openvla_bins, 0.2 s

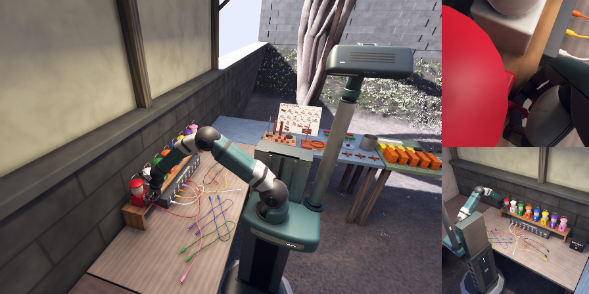R -402 308 1136, -56 83 0, 29 20 94, 0, tips 15 37 105, 18 57 108, 7 45 62. Base. Camera 1752, 2 -86 -51

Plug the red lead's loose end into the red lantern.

128 128 128 128 128 128 0 124 114 139 125 142 141 128 128 128 128 128 128
